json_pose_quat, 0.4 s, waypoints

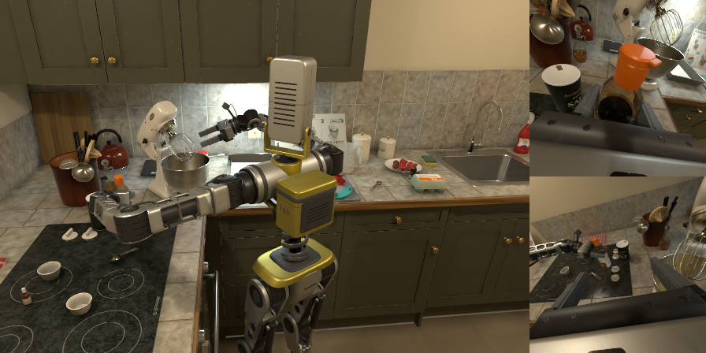R 423 110 357, 38 86 -34, 91 -41 0, 110. L 466 429 187, 77 -54 -33, -57 -82 0, 59. Base. Camera -845 733 842, 73 -53 -42, -59 -81 1
{"right": {"position": [0.423, 0.110, 0.357], "rotation": [0.313, -0.688, -0.444, -0.482], "gripper": 0.110}, "left": {"position": [0.466, 0.429, 0.187], "rotation": [0.175, 0.779, -0.243, 0.550], "gripper": 0.059}, "base": [0.000, 0.000, 0.000]}

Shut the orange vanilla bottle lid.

{"left": {"position": [0.468, 0.543, 0.167], "rotation": [0.121, 0.799, -0.166, 0.565], "gripper": 0.049}}
